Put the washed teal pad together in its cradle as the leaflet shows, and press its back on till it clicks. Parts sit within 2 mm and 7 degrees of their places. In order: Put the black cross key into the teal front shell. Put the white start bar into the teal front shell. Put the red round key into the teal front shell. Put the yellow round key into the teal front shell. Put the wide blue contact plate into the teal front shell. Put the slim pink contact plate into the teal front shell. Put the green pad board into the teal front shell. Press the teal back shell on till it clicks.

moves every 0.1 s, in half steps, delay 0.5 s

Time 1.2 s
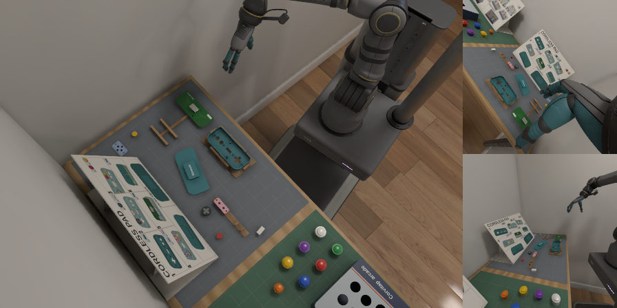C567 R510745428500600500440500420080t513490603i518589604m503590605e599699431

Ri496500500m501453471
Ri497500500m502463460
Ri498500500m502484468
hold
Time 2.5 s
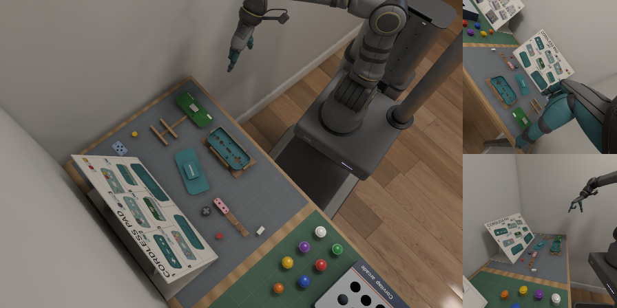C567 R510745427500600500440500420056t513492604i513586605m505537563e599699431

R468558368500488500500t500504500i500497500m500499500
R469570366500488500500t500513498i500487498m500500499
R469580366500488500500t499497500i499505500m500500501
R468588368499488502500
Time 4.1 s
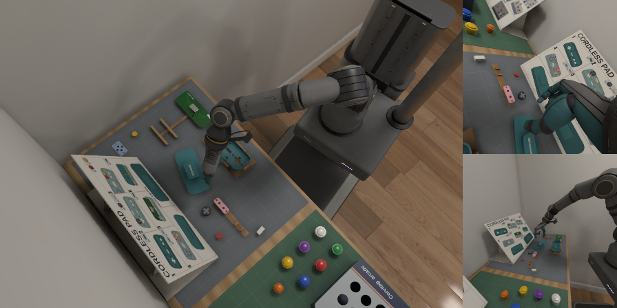C567 R491789349500600501461501408026t512513604i513566605m505537563e568713380

R498552496499500502500
R498534499
R500520500
hold
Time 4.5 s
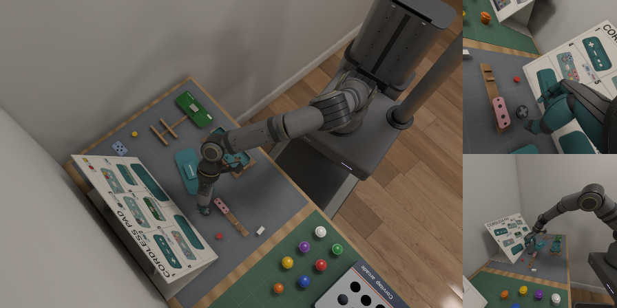C567 R487804334501600501466501406026t512513604i513566605m505537563e562724372

hold
R499500502
hold
hold
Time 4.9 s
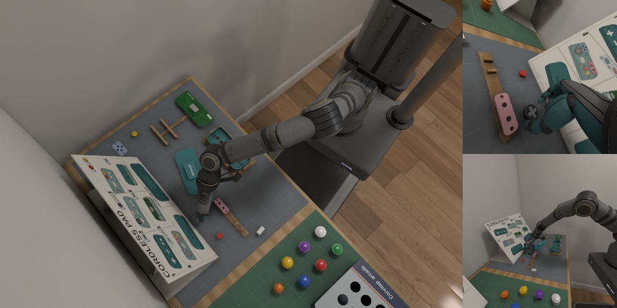C567 R487812333500600500466500406026t512513604i513566605m505537563e560727371

Rt500506500i500495500
hold
Ri500495500
Rt500504500i500496500
Rt500504500i500496500
Rt500504500i500496500
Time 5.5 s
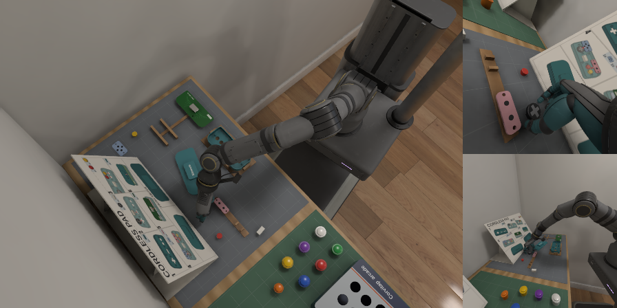C567 R487813333500600500466500406026t512513604i513566605m505537563e559727371

R501500503t501500500i500499500
Rt501504499i501495499m500500499
Rt501509498i501491498m500500497
R500500500t500512497i501489497
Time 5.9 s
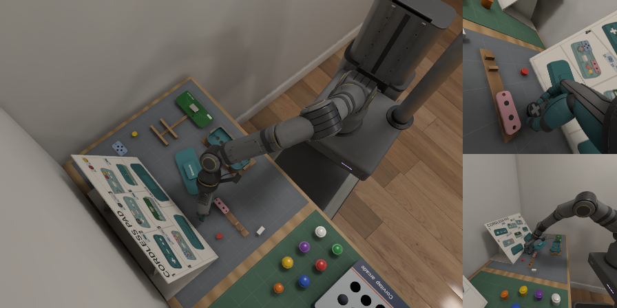C567 R487813333500600500466500406016t512519604i513560605m505537563e559727371

R500496500m500500497
R500492500t501512497i502488497m500500497
R500480500t501512497i502488497
R500464500m500500497
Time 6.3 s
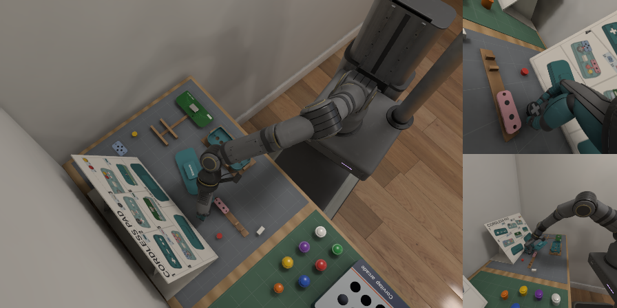C567 R487813333500600500466500406015t513520604i513559605m505537562e559727371

R502448504t501512497
R507436514t501513497i501487497m500500497
R518440534500502500500
R533450563500506500500e540444529
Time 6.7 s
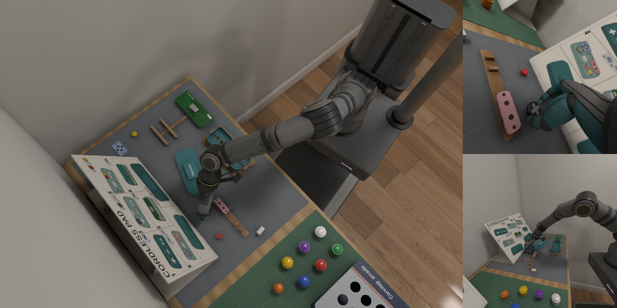C567 R487812333500600500466500406013t512521604i513558605m506537558e560726371

R548468590500508500500m500501498
R562482613501512498500
R570494629501512498500
R574500634501512498500
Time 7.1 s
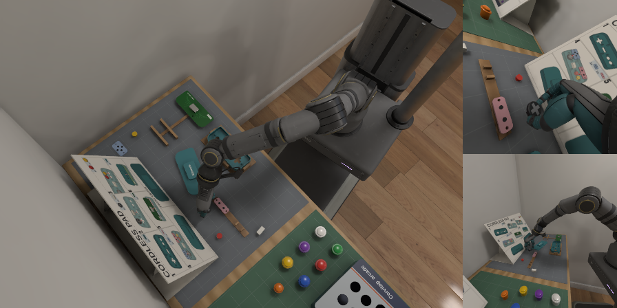C567 R488804335500600500466500406013t512521604i513558605m506537555e562723373

R572506627501512498500
R563512614501510498500e533464563
R549522588501508498500
R533534558
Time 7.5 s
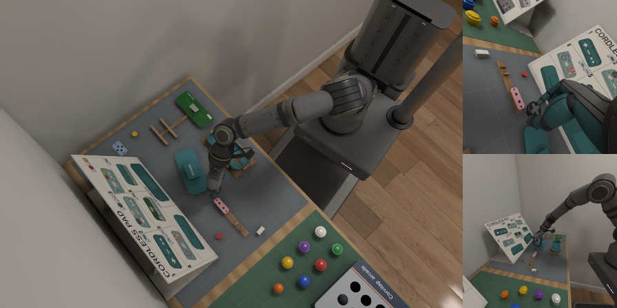C567 R497798353499600500460500409014t512521604i512558605m506538553e571709383

R517540533501504498500
R507540514
R501534506
R500524500
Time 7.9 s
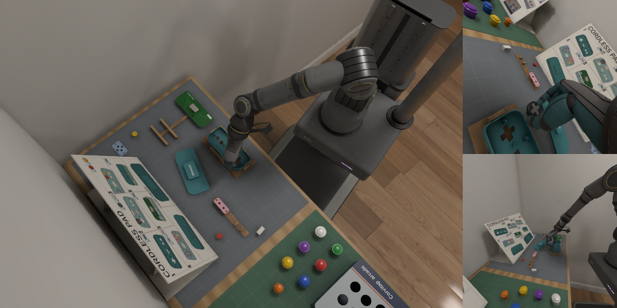C567 R509800373499600500454499411014t512521604i512558605m506538553e577702394

hold
R500506500
hold
hold
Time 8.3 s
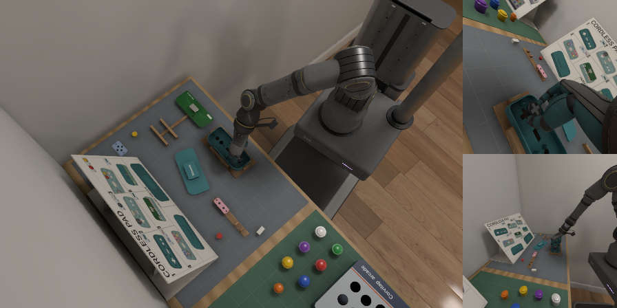C567 R511806377500600500453500412014t512521604i512558605m506538553e574703393

hold
R498500499
R497502501500496500500
R497506501500494500500
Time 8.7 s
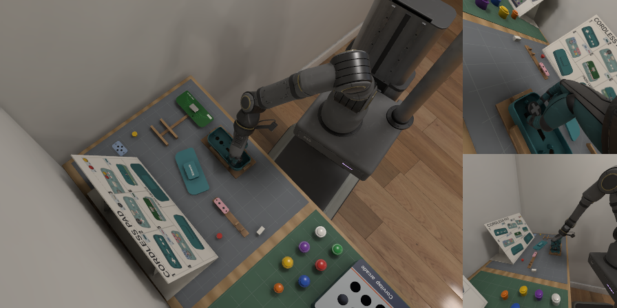C567 R511808377500600500452500412014t512521604i512558605m506538553e573704392

R497510501500494500500
R499510502
R499508502
hold
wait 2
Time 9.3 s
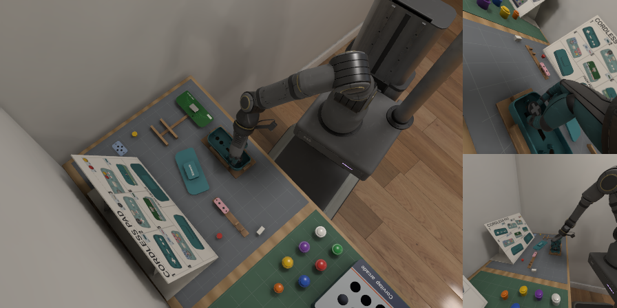C567 R511809377500600500454500411014t512521604i512558605m506538553e572705391

Rt500506499i501493499
R500502500t500501500i500499500
Rt500499500i500501500
R498500499t500499500i500502500
